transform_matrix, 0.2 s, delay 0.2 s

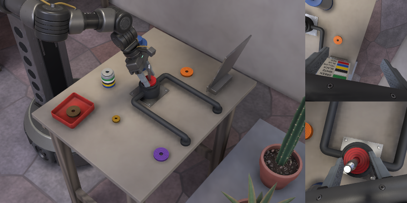R 612 -34 79, 40 17 -90, 38 -92 0, 53. L 591 251 326, 0 0 -100, 0 100 0, 110. Base. Camera 1276 -863 1119, -41 53 -74, 79 62 0
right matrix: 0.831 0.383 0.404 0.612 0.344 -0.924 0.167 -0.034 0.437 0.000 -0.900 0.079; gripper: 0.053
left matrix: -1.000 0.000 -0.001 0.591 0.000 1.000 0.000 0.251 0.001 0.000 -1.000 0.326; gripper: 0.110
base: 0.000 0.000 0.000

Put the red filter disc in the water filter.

right matrix: 0.831 0.383 0.404 0.611 0.344 -0.924 0.167 -0.035 0.437 0.000 -0.899 0.079; gripper: 0.070
left matrix: -1.000 0.000 0.000 0.591 0.000 1.000 0.000 0.250 0.000 0.000 -1.000 0.326
